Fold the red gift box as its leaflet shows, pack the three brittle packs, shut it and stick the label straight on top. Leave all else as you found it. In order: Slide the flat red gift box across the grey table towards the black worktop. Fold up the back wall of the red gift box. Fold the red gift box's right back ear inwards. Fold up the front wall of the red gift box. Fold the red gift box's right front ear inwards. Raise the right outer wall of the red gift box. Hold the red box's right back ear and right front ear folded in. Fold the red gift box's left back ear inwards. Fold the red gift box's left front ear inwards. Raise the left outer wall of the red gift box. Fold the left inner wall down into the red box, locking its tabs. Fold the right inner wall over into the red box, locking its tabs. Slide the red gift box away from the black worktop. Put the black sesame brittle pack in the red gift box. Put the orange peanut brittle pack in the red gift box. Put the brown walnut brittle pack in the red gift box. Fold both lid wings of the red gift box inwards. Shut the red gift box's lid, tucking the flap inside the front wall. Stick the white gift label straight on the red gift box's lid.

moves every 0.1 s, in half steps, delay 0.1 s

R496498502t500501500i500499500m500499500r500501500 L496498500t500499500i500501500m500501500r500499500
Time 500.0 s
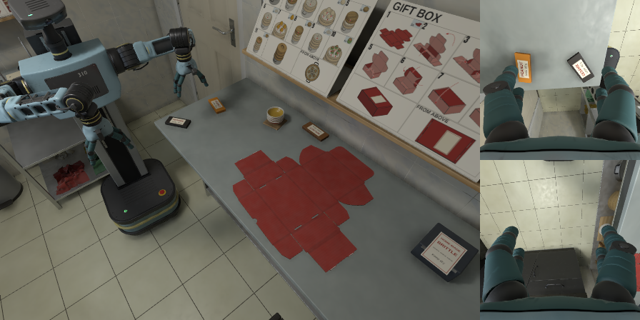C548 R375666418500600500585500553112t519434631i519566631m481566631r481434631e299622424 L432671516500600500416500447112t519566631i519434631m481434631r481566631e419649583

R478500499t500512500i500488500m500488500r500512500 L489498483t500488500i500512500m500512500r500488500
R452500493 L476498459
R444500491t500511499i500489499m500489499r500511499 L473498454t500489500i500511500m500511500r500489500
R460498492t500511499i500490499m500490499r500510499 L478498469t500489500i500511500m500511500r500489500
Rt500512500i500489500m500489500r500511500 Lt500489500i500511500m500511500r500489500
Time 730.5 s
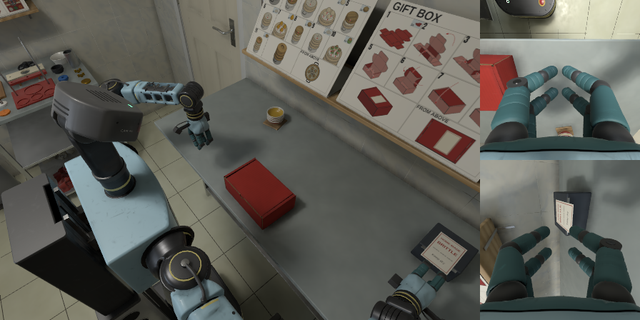C548 R606688317573538557470593477026t518479631i519521631m481521631r481479631e505640247 L448686443500600500440500580005t519510631i519489631m481490631r481511631e375640462

Re506490504
Re506488504
R498500500t500502500i500499500m500498500r500502500e506488504
R504508498502502496500t500503499i500495498m500495498r500506498e506504504
R510516505506502492500t500502500i500499500m500499500r500501500
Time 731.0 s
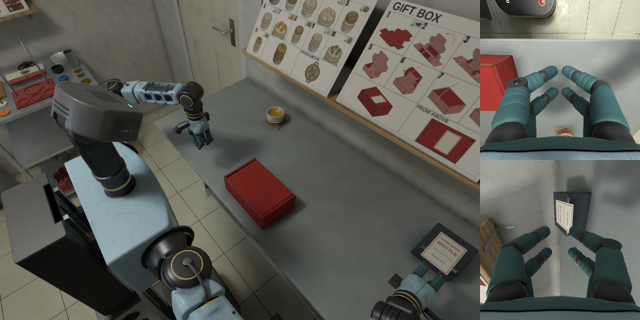C548 R606688317573538557470593477025t518480631i519520631m481520631r481480631e505639247 L448686443500600500440500580005t519510631i519489631m481490631r481511631e375640462

R515520511509502488500t500503500i500495499m500495499r500505499
R515524515509502486500t500500501i500501501m500501501r500498501
R515524513509502486500e525518521 Le500502500
R517530515511502485500
R529542522515502477500r500499500 Le500488500
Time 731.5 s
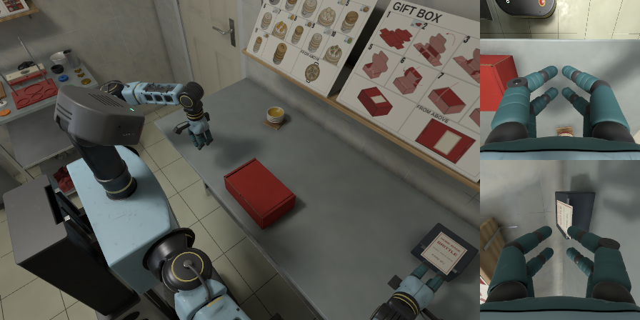C548 R609693319575528559477596483021t518481631i519518631m481518631r481481631e508643251 L448686443500600500440500580005t519510631i519489631m481490631r481511631e375642462

R538560528520502471500
R544558535520502471500e545570583
R540552532515502477500e533578580 Le500500500
R533534526511504487500
R529516524
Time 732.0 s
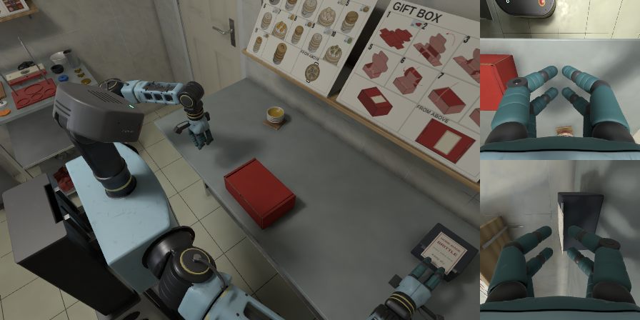C548 R618704326578506562495600496022t518481631i519519631m481519631r481481631e518654265 L449686443500600500440500580005t519510631i519489631m481490631r481511631e375640462

R527502524
R525498521
R515498513
R508498506
hold
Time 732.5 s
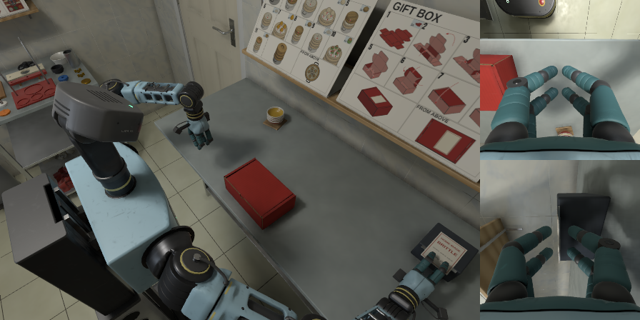C548 R624705330579504561497600497022t518481631i519519631m481519631r481481631e520660274 L448686443500600500440500580005t519510631i519489631m481490631r481511631e375641462

hold
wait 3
R496496500
hold
hold
hold
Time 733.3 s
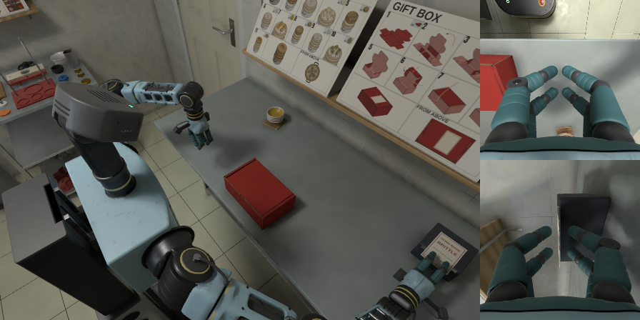C548 R624705330579504561497600497022t518481631i519519631m481519631r481481631e521660274 L448686443500600500440500580005t519510631i519489631m481490631r481511631e375641462

Rt500503500i500497500m500497500r500502500
Rt500506500i500495500m500495500r500505500
Ri500495500m500495500
Rt500506500i500495500m500495500r500505500
Rt500506500i500495500m500495500r500505500
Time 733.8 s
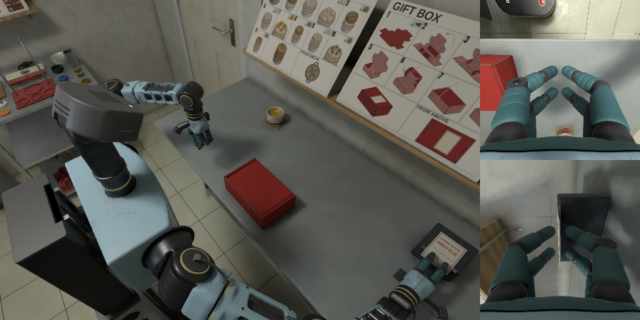C548 R624705330579504561497600497012t518487631i519514631m481514631r481485631e521660274 L448686443500600500440500580005t519510631i519489631m481490631r481511631e375641462

Rt500506500i500495500m500495500r500505500
Rt500506500i500495500m500495500r500505500
Rt500501500i500495500m500495500r500505500
Rt500500499i500495500m500495500r500505500
R494496496t500503498i500498499m500499499r500501499
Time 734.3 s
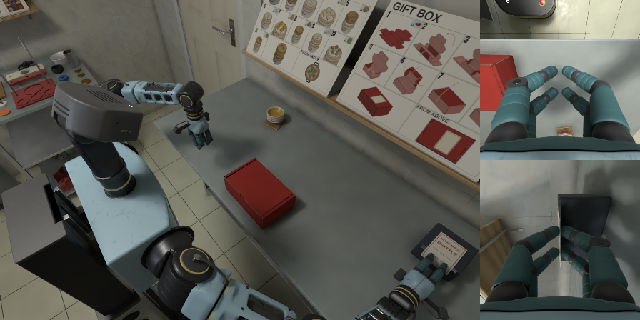C548 R624705330579504561497600497000t518492632i519507631m481507631r481492631e521660274 L448686443500600500440500580005t519510631i519489631m481490631r481511631e375641462

R487488489t500507497i500495497m500495497r500505497
R477482483t500508497i500493496m500493496r500508496
R467476476500498498500t500506498i500491496m500491496r500507497 L496498498
R462474472i500489495
R465474474t500504499i500490495
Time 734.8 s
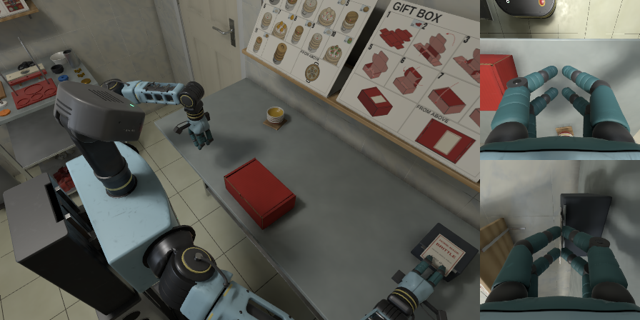C548 R620702327579504561497600497000t518495630i519508631m481506631r481494630e519657269 L448686443500600500440500580005t519510631i519489631m481490631r481511631e375641462

R469482482502500500500e478494463
R473484486i500491496e466514460
R470484498500498502500e458536462
R472476494498498504500e450542461
R472474494496500504500e452542467
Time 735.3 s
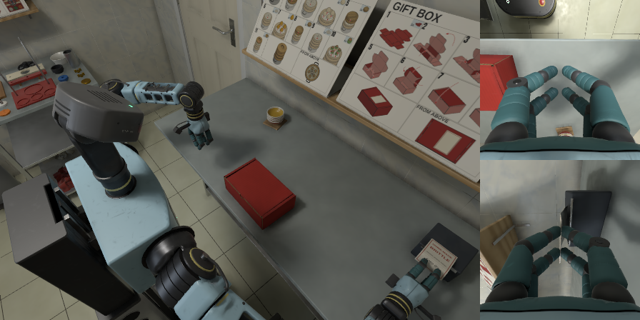C548 R614699325579505562496600498000t518495631i519508631m481506631r481494630e513657259 L448686443500600500440500580005t519510631i519489631m481490631r481511631e375641462

R475474491496502504500e454536471
R474476495496502504500e459532478
R465474508494502508500e455542479
R448464527487502517500e443562489
R433452542481502525500e442568499
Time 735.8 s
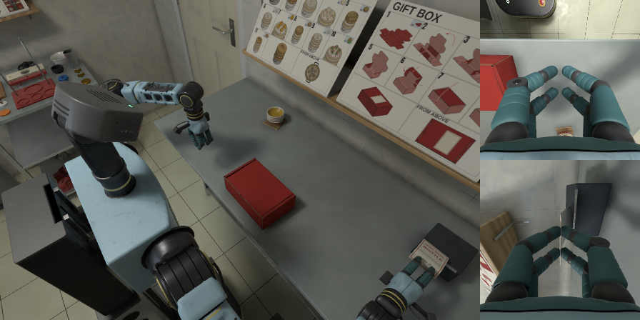C548 R608695325579512561490599493000t518495631i519508631m481506631r481494630e503665253 L448686443500600500440500580005t519510631i519489631m481490631r481511631e375641462

R427444544476504529500e462542500
R436450540481504525500e488508497
R458468526487502515500
R481484513
R496494504500500502500i500490495r500505498
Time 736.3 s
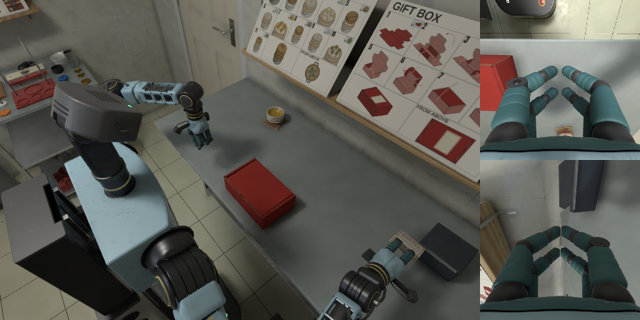C548 R595686332576534555473594480000t518495631i519508631m481506631r481494630e495673252 L448686443500600500440500580005t519510631i519489631m481490631r481511631e375641462

hold
hold
hold
R498496500 L498496500
R498488500e502488500 L498488500e500490500
R498474500e502474500 L498476500e500476500
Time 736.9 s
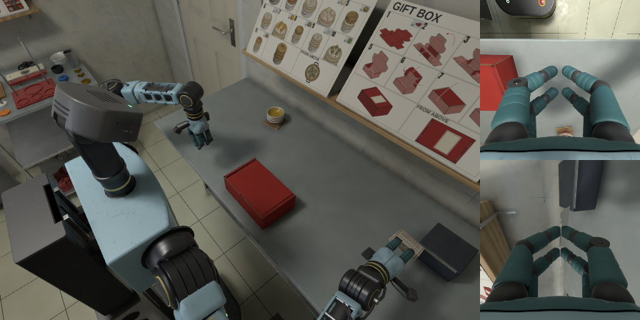C548 R595686333576534556473594480000t518495631i519507631m481506631r481494630e495673252 L448686443500600500440500580005t519510631i519489631m481490631r481511631e375641462

R498458500e502460500 L498460500e500460500
R498446500e502450500 L498448500e500452500
R498436500e504444500 L498438498e502446500
R498436500e502442500 L498438498e502446500
R498438498e502444500 L498438500e502446500
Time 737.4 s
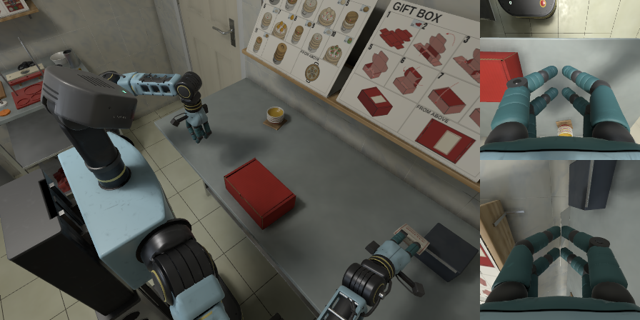C548 R595676333576534556473594480000t518495631i519507631m481506631r481494630e496664252 L448676443500600500440500580005t519510631i519489631m481490631r481511631e375633462

R498446498e500446500 L498446500e500448500
R496446498e502446500 L498446500e500446500
R496450500e502450500 L498450500e500448500
R498452500e502454502 L498452500e500452500
R498452500e502454502 L498454500e500454500
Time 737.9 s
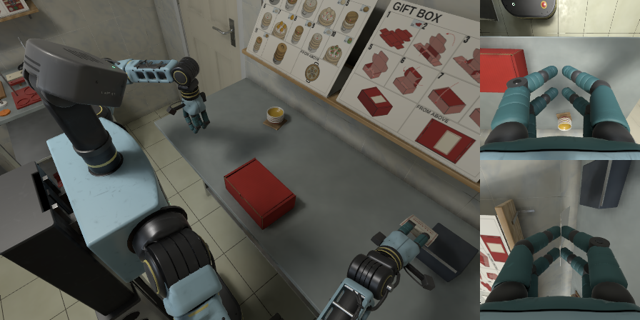C548 R595664333576534556473594480000t518495631i519507631m481506631r481494630e496652252 L448664443500600500440500580005t519510631i519489631m481490631r481511631e375621462

R498452500e502452502 L498454500e500454500
R498450500e502450500 L498450500e500452500
R498450500e502452502 L496450498e500452500
R498448498e500450502 L496450498e500452500
R496450498e500450502 L498452498e500450500
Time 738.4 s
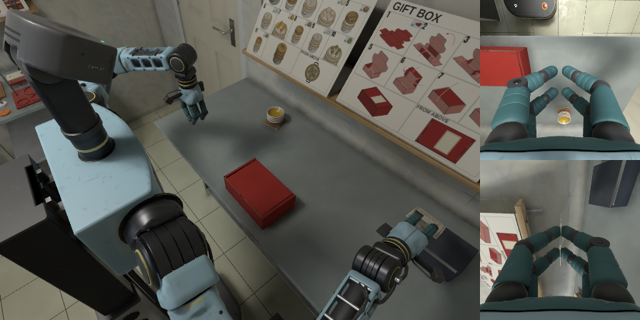C548 R595653333576534556473594480000t518495631i519507631m481506631r481494630e496642252 L448653443500600500440500580005t519510631i519489631m481490631r481511631e375610462

R496458498e498454502 L498460500e500450500
R496472500e500466504 L498472500e500464500
Re502482504
hold
hold
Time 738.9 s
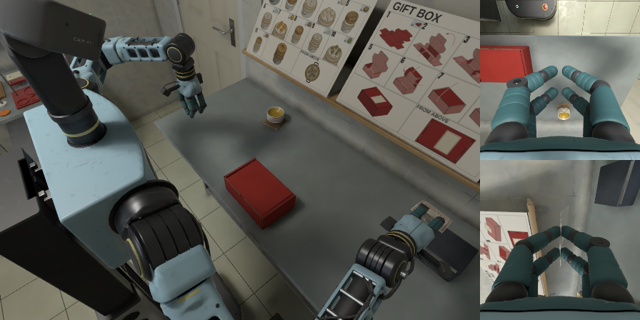C548 R595647333576534556472594480000t518495631i519507631m481506631r481494630e495633252 L448647443500600500440500580005t519510631i519489631m481490631r481511631e375601462

hold
hold
R457512522e484514499
R417526545e466530500
R386536562e447554511
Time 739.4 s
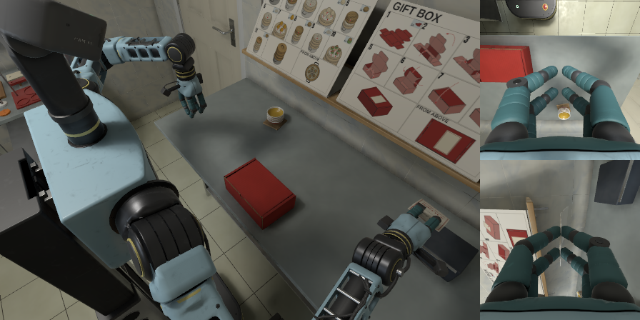C548 R592648335576534556472594480000t518495631i519507631m481506631r481494630e495634252 L448647443500600500440500580005t519510631i519489631m481490631r481511631e375602462

R378536567500500500500e438570524 L502502498500496498500
R378536569e430576536 L531516490500474496500
R380536569e425574542 L565532478498448494500
R382538567e419568547 L592544469498430492500
R382538567e415562549 L602550466499424490500
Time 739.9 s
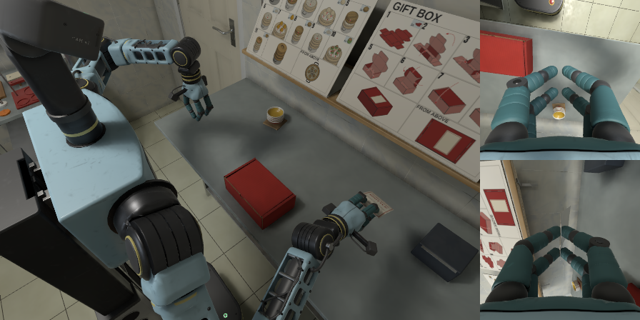C548 R566656349576534555472594480000t518495631i519507631m481506631r481494630e481648257 L455650441502600500426501567005t519510631i519489631m481490631r481511631e380603463

R380538567e409554553 L602550464501422488500
R378536567e405544555 L598550464501422488500
R378536565e399534556 L598548464501422486500
R378536565e395524556 L600548464499422486500
R380538567e392514558 L602548464499422486500
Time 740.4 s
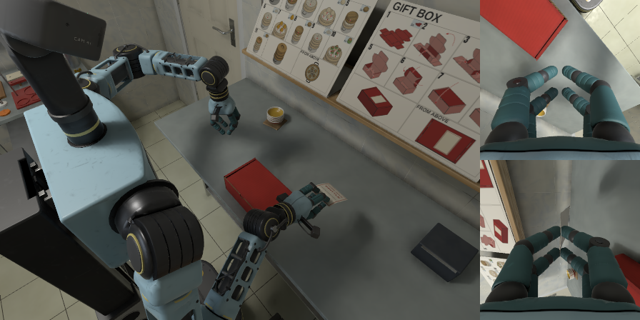C548 R540665364576534555472594480000t518495631i519507631m481506631r481494630e460660269 L478661434508600502401507516005t519510631i519489631m481490631r481511631e401610462

R382538567e392502558 L602548464499422488500
R386538568 L600550464501424488500
R394538566 L600550462501426488500
R408536561 L597548456501434488500
R423534558 L589548447501446490500
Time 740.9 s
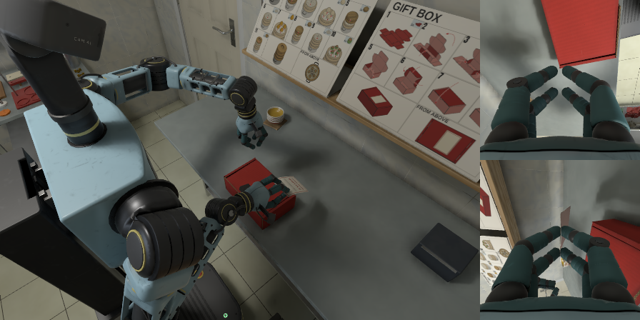C548 R515674379576534555472594480000t518495631i519507631m481506631r481494630e437660281 L500672427512599508410514460005t519510631i519489631m481489631r481511631e421617454

R433534554 L575542442500464492500
R437534552e486500531 L564538438500480494500
R439534553e506508526 L554534435
R443532551e525516519 L546532437502496496500
R462522534e523514513 L531522456
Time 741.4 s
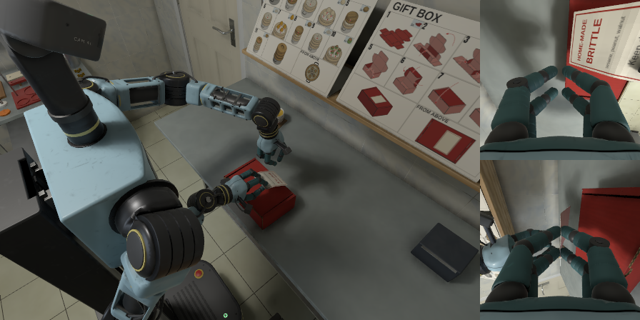C548 R501681391576534555472594480000t518495631i519507631m481506631r481494630e429658290 L515682414513599510421516441005t519510631i519489631m481489631r481511631e437622440

L515510477
hold
R496500500
hold
R498502498
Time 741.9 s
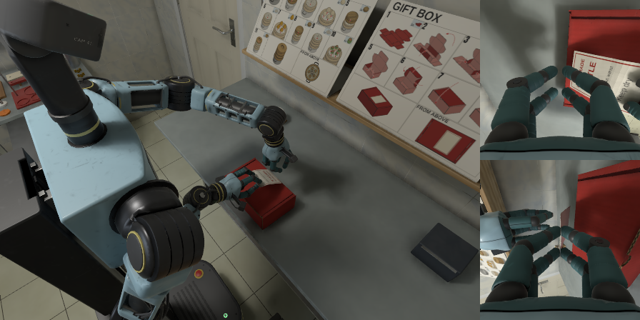C548 R497683395576534555472594480000t518495631i519507631m481506631r481494630e432660291 L519684410514598511421518441005t519510631i519489631m481489631r481511631e441623435

R500518496500498500500
R500534492500496500500 L498502496
R498542492 L490510491
R496542492 L483522485
R492538494 L477528483
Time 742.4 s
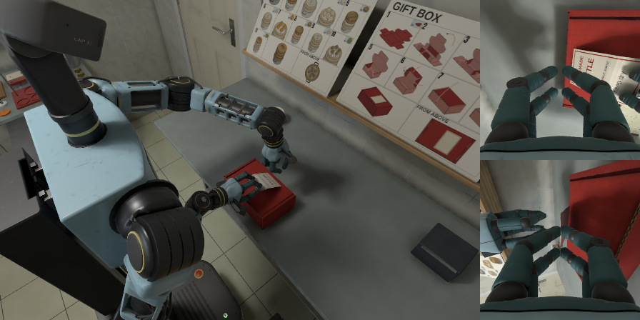C548 R497689394575534557473594479000t518495631i519507631m481506631r481494630e433661290 L518685410514598511421518441005t519510631i519489631m481489631r481511631e441624435

R490532493 L475532483498500500500e490514503
R492520494 L473534480e490512503
L475532483
L483520487
hold
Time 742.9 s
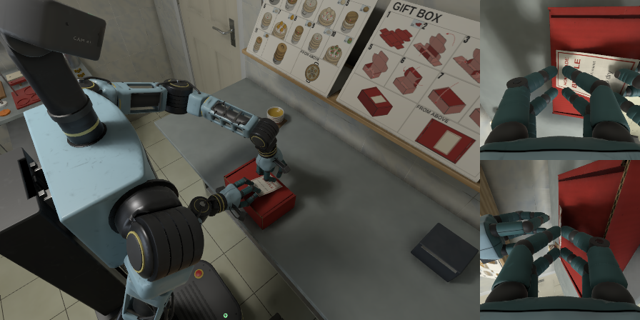C548 R496694393575534557473594479000t518495631i519507631m481506631r481494630e435661289 L513692406514598510421518441005t519510631i519489631m481489631r481511631e438627436

L496502498
L498500498
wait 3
R498500498
L500498498
hold
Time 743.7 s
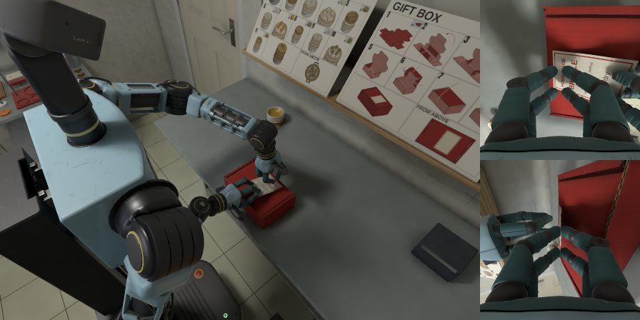C548 R496694393575534557473594479000t518495631i519507631m481506631r481494630e435661289 L512693405514598510421517441005t519510631i519489631m481489631r481511631e438627436

hold
hold
L498516498
L498532500
L498540500
L498536500500502500500
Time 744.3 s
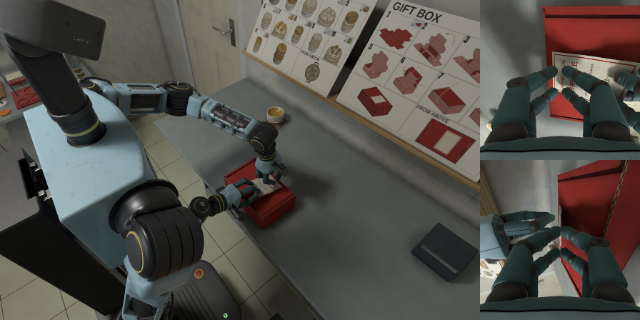C548 R496694393575534557473594479000t518495631i519507631m481506631r481494630e435661289 L513695405514599510421517441005t519510631i519489631m481489631r481511631e438628435

L498530500
L498522498
L498516500
hold
Lt500503501r500503501
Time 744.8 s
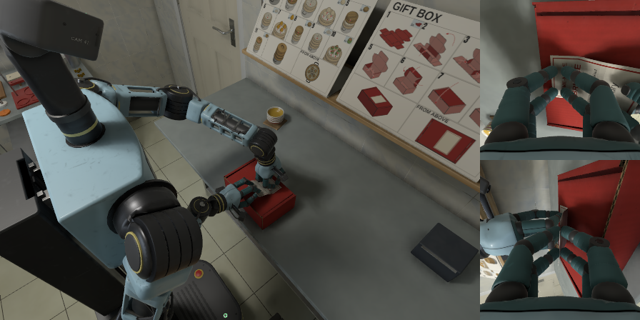C548 R496694393575534557473594479000t518495631i519507631m481506631r481493630e435661289 L512700405514599510421517442003t519508630i519489631m481489631r481508630e438630433

Lr500504502
Lt500504502r500505502
hold
Lt500505502r500506502
Rt500503499i500492496m500495498r500503499 Lr500506503
Rt500501500i500497499m500498499r500501500 Lr500506503
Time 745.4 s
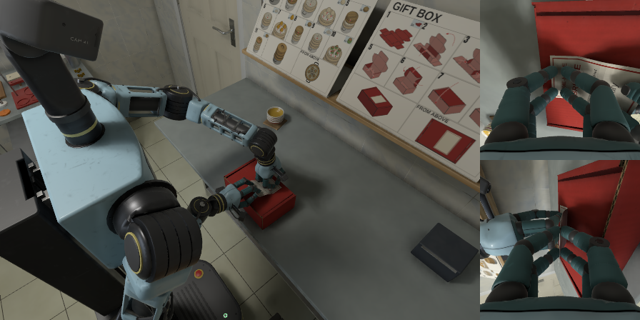C548 R496694393575534557473594479000t518495631i519507631m481506631r481493630e435661289 L512700405514599510421517442004t519509630i519489631m481489631r481508630e438630433

R500498500t500499500i500501500m500501500r500499500 Lt499506503r500507503
R500496500t500497500i500503500m500503500r500497500
Rt500495500i500505500m500505500r500495500
R502496500t500489500i500511500m500510500r500490500 Lt500506503r500508503
R502496500i500511499m500507500r500493500 Lr500508504
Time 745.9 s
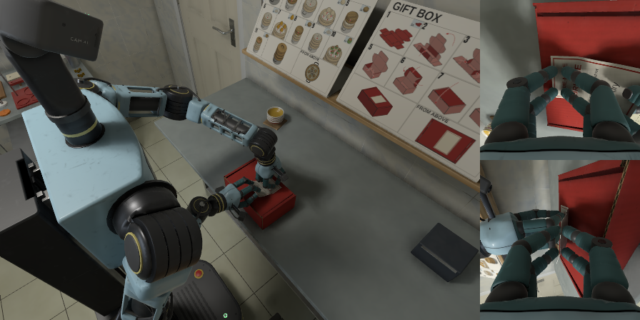C548 R496694393575534557473594479005t518490631i519511631m481511631r481489631e435661289 L512700405514599510421517442004t518509630i519489631m481489631r481509630e438630433

R502494500i500510499 Lt500507503
Rt500498500
R502496500r500499500 Lr500509504
R500496500 Lt500507503
R498496498i500500501
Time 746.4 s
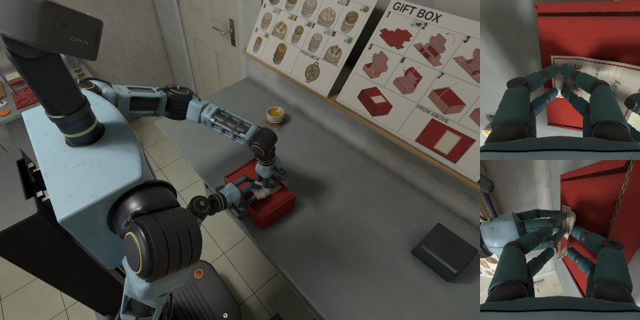C548 R496693393575534557473594479024t518483631i519522630m481517631r481483631e434661289 L513700405514599510421517441005t518510631i519489631m481489631r481509631e438630433

R494498496 Lr500509503
R492500494i500498500 Lt500508502r500510503
R492500494i500496500
R490500491i500495499
R489498489i500494499
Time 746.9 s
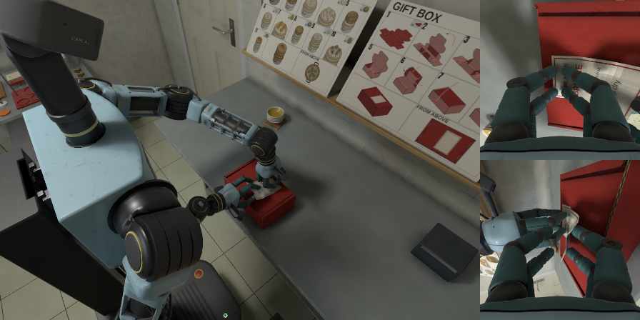C548 R495693392575534557473594479025t518483631i519523632m481517631r481483631e434661288 L513700405514599510421517441006t518511631i519489631m481489631r481510631e438630433

R489498489i500493498 Lt500507503
R487498489i500492498 L496516500
R485498487i500492497
R485498485i500492497
R481498483i500492496
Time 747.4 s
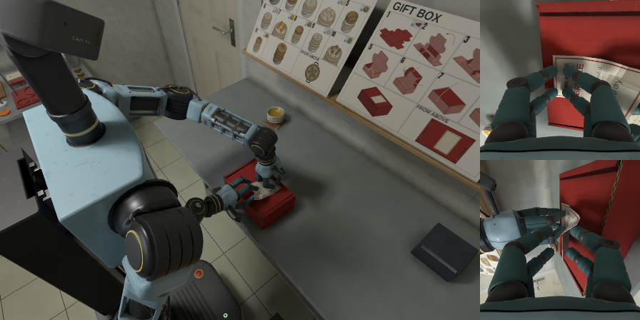C548 R493693391575534557473594480023t518483631i519521633m481517631r481483631e434660287 L513699405514599509421517441007t518512631i519489631m481489631r481511631e438630433

R477498481i500491496 Lt500505502
R475498479
R473498478i500491495 Lr500505503
Ri500498499 Lt500502501r500504503
R496502498i500503502
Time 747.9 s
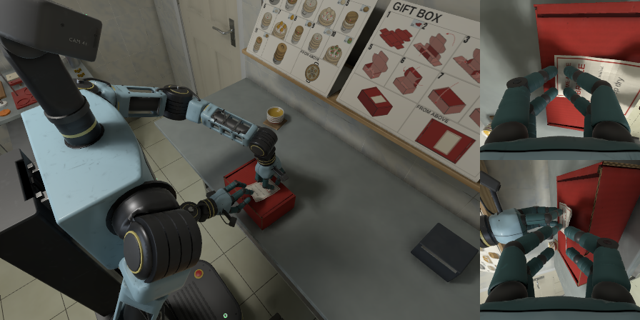C548 R489692387575534557473594480015t518483631i519513629m481517631r481483631e432658283 L512699404514599509421517441007t518512632i519489631m481489631r481512632e438630433

Lt500503501
Lr500505502
Lt500502501
Lr500504502
hold
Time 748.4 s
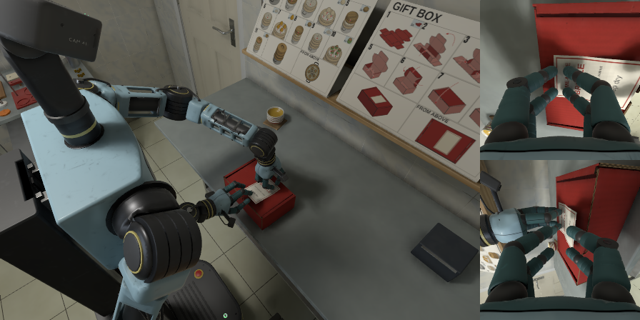C548 R488692387575534557473594480018t518483631i519517631m481517631r481483631e432658283 L512699404514599510421517441007t518512632i519489631m481489631r481512632e438630433

R504502504
R506504506 Lt501502501r500504502
hold
Lt501501500r500503502
hold
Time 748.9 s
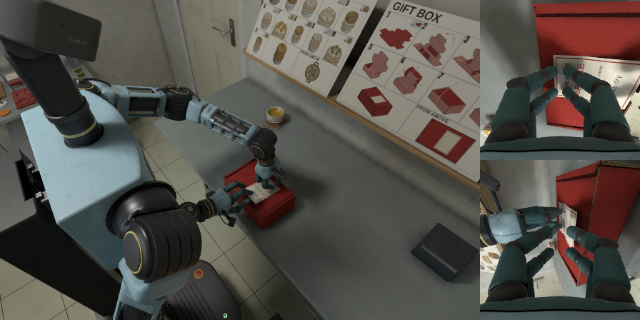C548 R489693387575534557473594480018t518483631i519517631m481517631r481483631e432658283 L512699404514599510421517441007t519512632i519489631m481489631r481511631e438630433

hold
R514494467497502510500 Lt500501501
R526490433497506520500
R539488408496508526500
R548492405496510528500 L502516506r500503502
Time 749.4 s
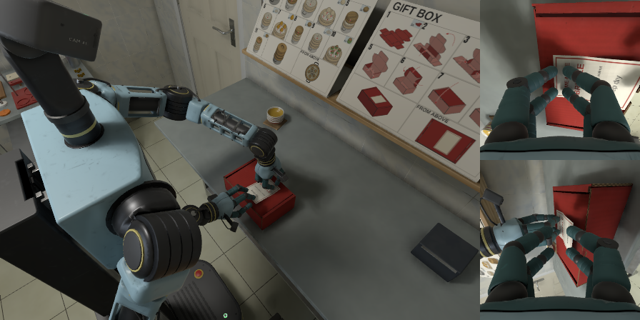C548 R491692380573540555466592479018t518483631i519517631m481517631r481483631e431656280 L512699404513599510421517441006t519511631i519489631m481489631r481511631e438630433

R557500409498510528500 L500512504
R565508416498512528500 L494508500
R573516422498512528500 L486508491
R575520424498514528500 L475508485t499502501
R575520424498514528500e563494456 L467508478
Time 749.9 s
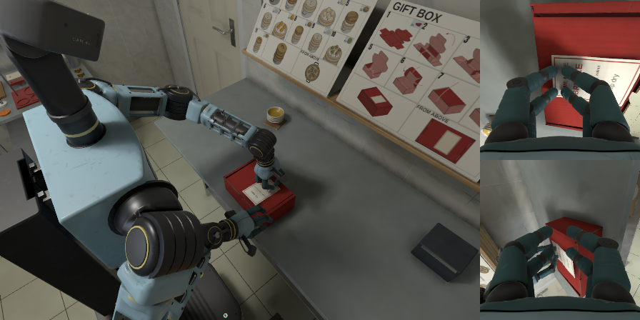C548 R504693361567556549446582481018t518483631i519517631m481517631r481483631e436652265 L511700404514599510421517441004t519509631i519489631m481489631r481508631e438631434

R573520422498514528500e567490456 L461508474
R573520422498514530500e571486456 L461508474t500504501r500507503
R570520428498512528500 L461508474t500505501r500508503
R549512451499508520500 L463510474r500509503
R523506475 L463510474t500505502r500510503e492504506
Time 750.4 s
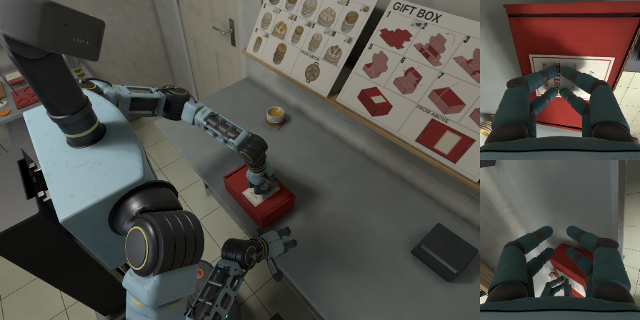C548 R520698344558569543428568487018t518483631i519517631m481517631r481483631e451649255 L504700398514598510421518441004t518509630i519489631m481489631r481507631e435632436

L461510476t500505502r500511503
L461510478
L471510484r500512503
Lt500506502
Lr500512503
